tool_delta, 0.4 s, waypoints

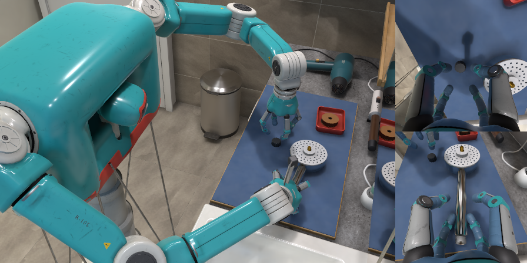R 217 783 660, 36 64 68, 41 55 -73, 46, tips 0 -36 123, 35 0 123, 0 24 125, -24 0 125. L 222 759 875, 0 100 0, 98 0 19, 50, tips 0 32 123, 32 0 123, 0 -32 123, -31 0 123. Base. Camera 832, -1 66 75, 100 2 0

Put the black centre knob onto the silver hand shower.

R500500500500500500485t500500500i500500501m500492497r508500497 L503499547500500503499t500500500i500500500m500501500r500500500
